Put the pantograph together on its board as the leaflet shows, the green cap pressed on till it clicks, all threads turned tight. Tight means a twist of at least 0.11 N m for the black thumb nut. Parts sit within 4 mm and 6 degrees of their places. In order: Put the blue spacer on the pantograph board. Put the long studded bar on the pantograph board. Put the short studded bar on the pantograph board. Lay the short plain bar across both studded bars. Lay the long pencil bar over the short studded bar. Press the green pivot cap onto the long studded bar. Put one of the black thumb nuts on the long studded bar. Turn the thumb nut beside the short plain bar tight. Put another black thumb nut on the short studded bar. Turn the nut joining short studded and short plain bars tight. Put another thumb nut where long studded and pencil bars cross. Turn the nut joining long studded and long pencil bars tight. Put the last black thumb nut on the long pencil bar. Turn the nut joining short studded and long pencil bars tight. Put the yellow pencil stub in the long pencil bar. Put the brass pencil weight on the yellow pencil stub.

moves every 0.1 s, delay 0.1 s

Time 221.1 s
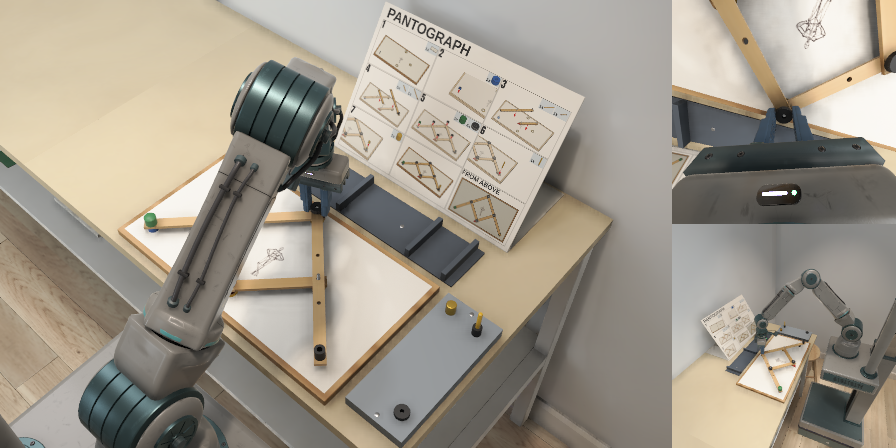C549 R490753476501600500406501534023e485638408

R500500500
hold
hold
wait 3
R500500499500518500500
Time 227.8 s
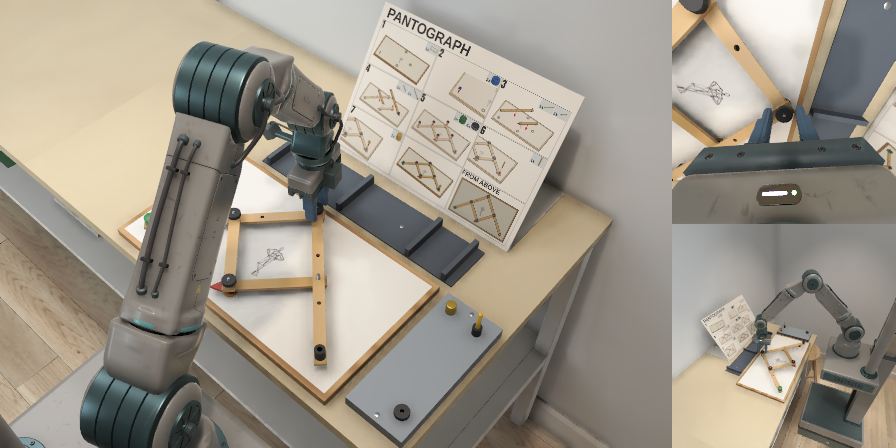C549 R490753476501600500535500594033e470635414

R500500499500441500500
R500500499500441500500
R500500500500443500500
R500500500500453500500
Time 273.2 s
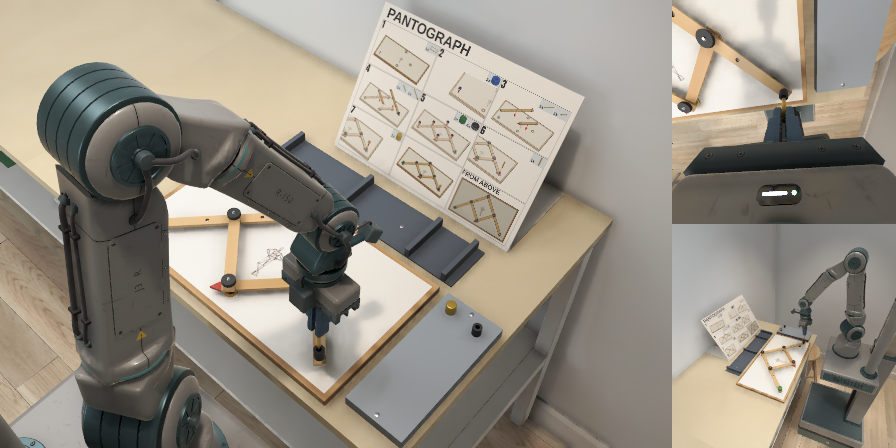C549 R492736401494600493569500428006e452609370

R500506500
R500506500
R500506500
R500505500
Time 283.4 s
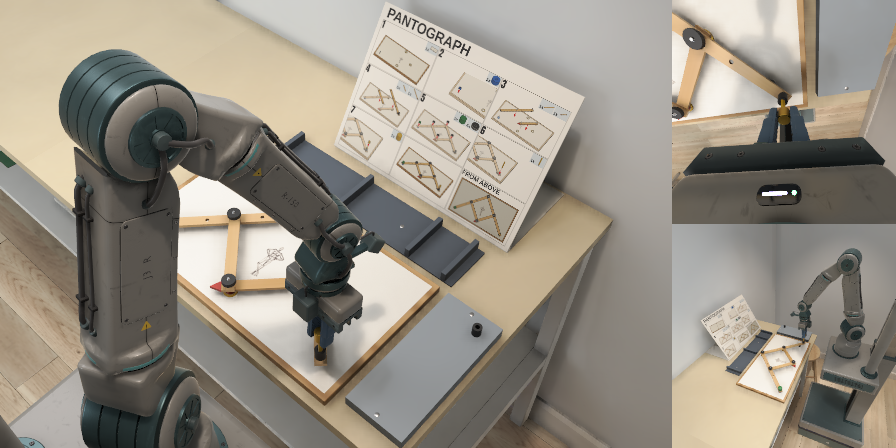C549 R492741400493599493569500428017e454611377

hold
hold
hold
R500488500
R500478500
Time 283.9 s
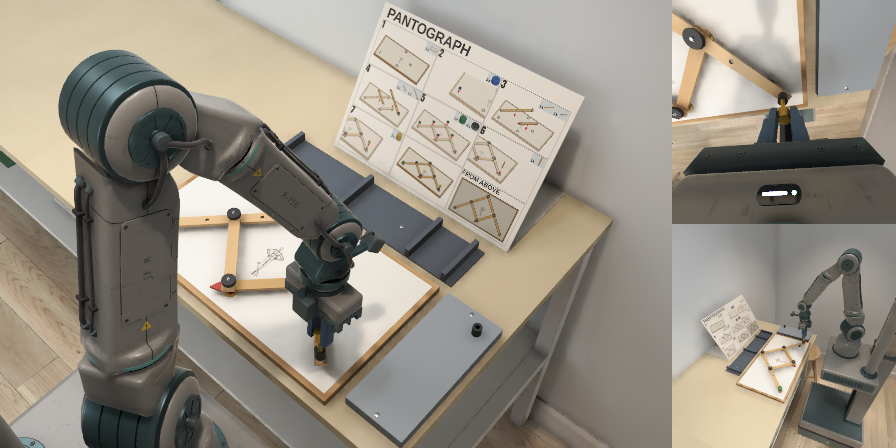C549 R492740400493599492569499428017e454611377

R500483499
hold
hold
hold
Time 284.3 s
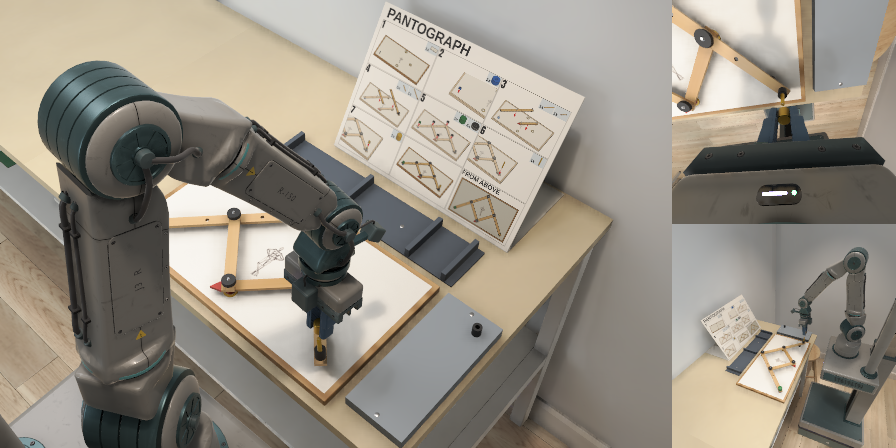C549 R493735400493599492569499428017e452609370

hold
R499500501499500498500
R498500501499500496500
R498502501
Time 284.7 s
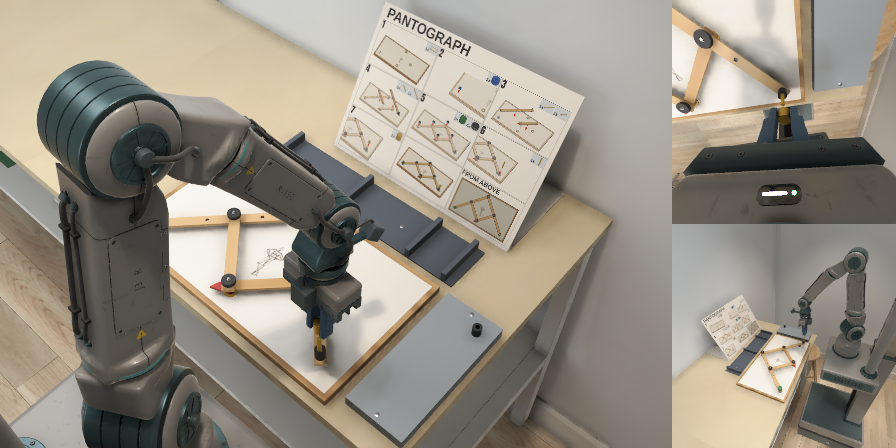C549 R492735400495599491569497428017e451609370

R500504500500500499500
R501506500
R500506499
R500506499
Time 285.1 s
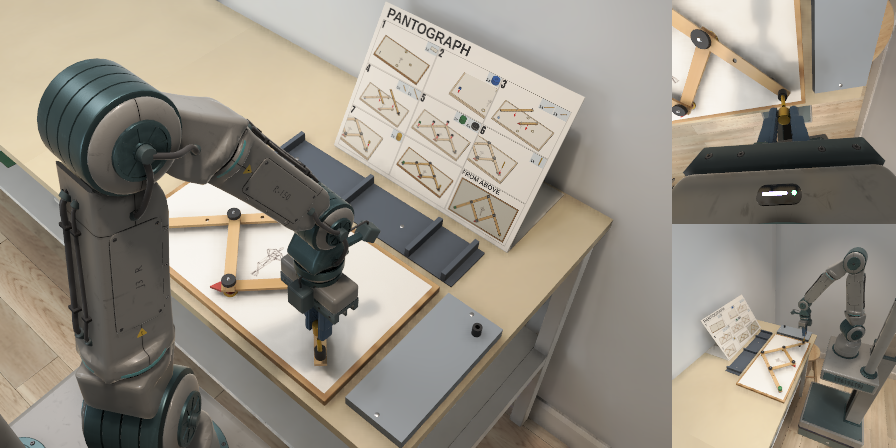C549 R492737400496600491569496428017e451609371

R500505500
R500505500
R500506500
R500506500
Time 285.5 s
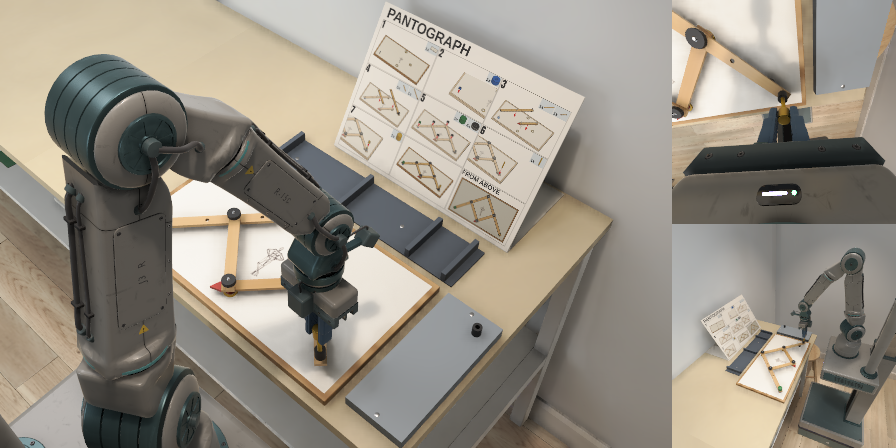C549 R492739400497600491569496428017e452610374

R500505500
R500505500
R500506500
R500506500
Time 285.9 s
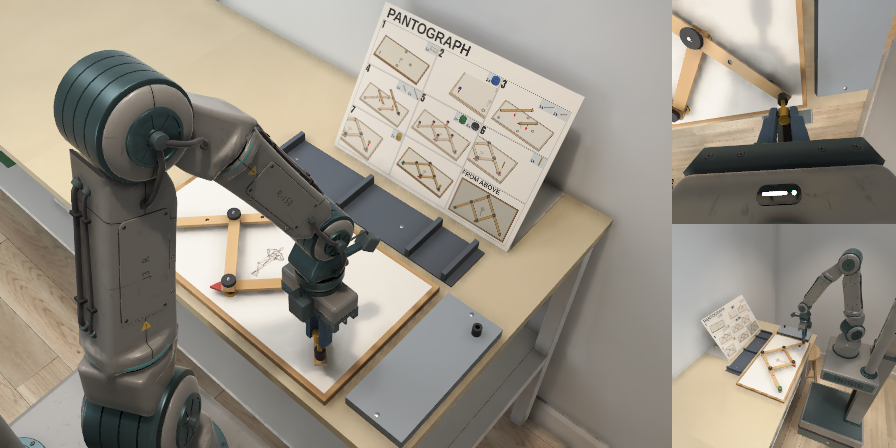C549 R492742400497600491569496428017e453610377

R500505500
R500505500
R500506501
R500504501
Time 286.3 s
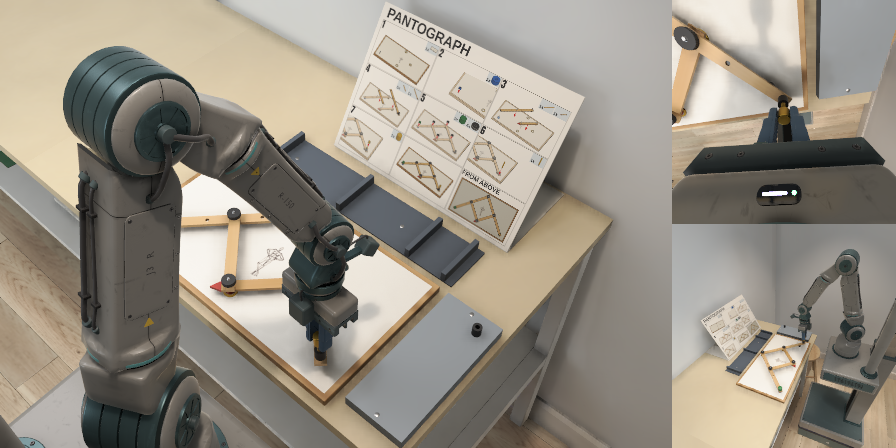C549 R492744400497600491569496428017e454611379

R500500500
hold
hold
hold
hold
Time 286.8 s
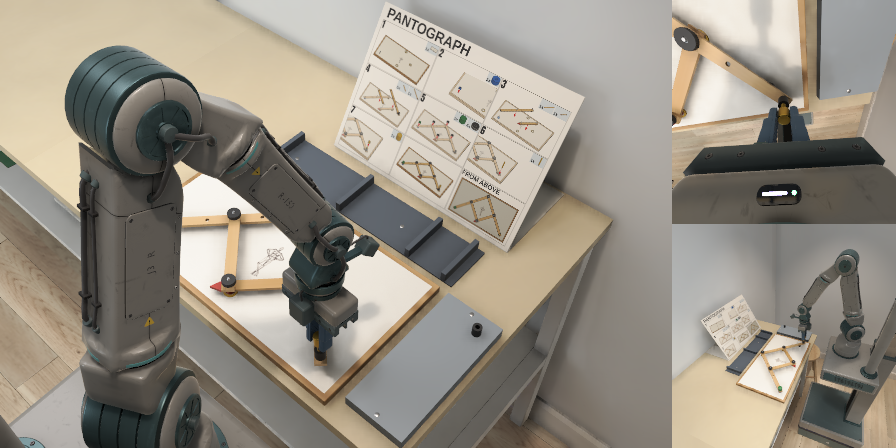C549 R492744401496600491569496428017e454612380

hold
R500500500500500500510
hold
R500500500500500500505
R500491500
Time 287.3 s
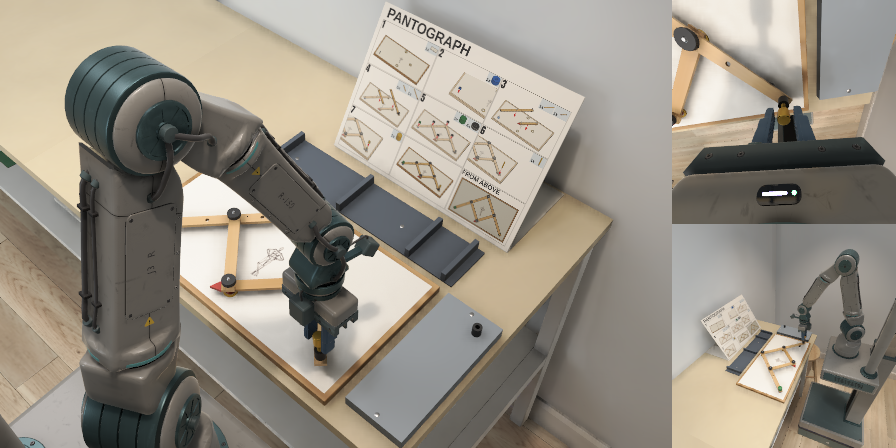C549 R492744401496600491569496428032e454612380

R500480500500500500508
R500470500
R500464500500500500507
R500463500
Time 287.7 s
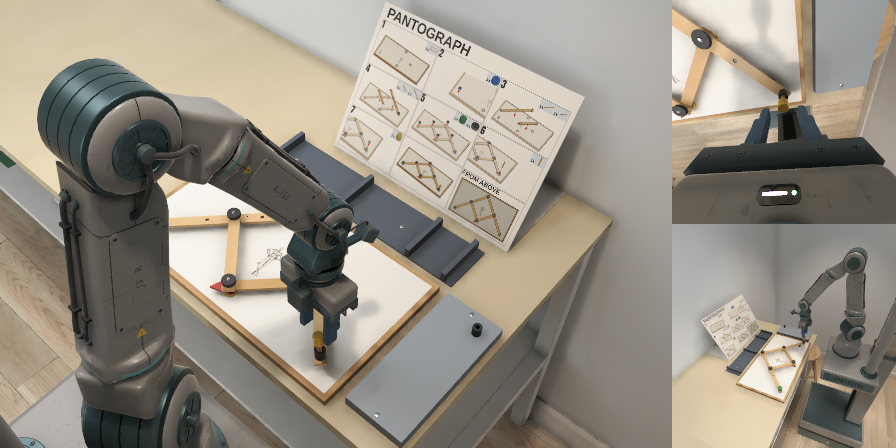C549 R492734401497600492569496428047e451609372

R500465500500500500503
R500472501
R500481500
R500490500
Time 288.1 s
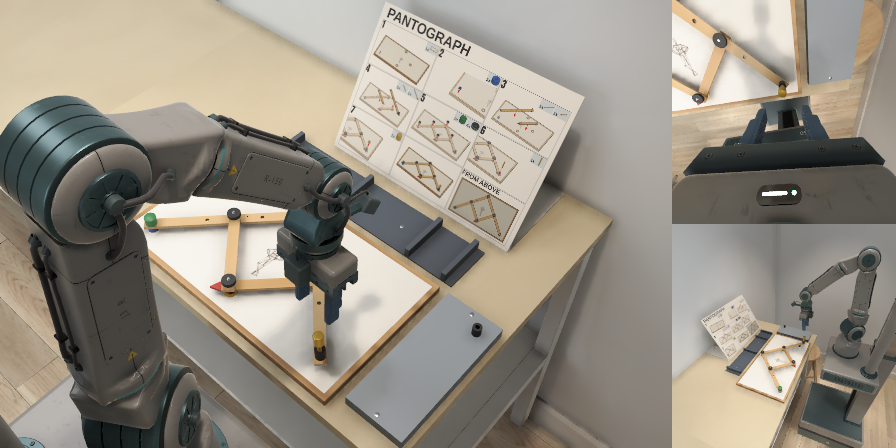C549 R492721401497600492569496428050e448607356

hold
hold
hold
hold
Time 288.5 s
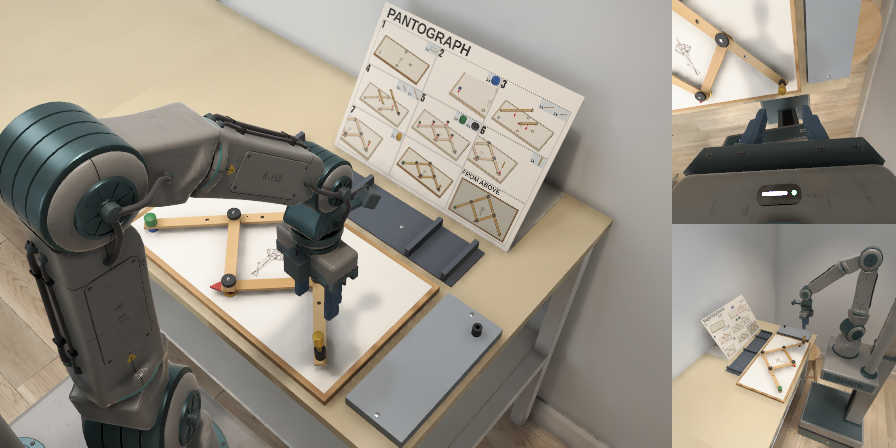C549 R492719401497600492569496428050e447607354

hold
hold
hold
hold
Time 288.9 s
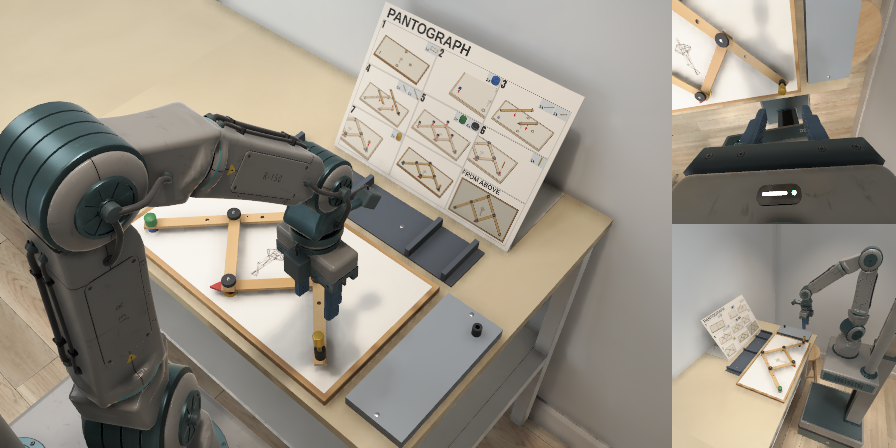C549 R492719401497600492569496428050e447607354

hold
hold
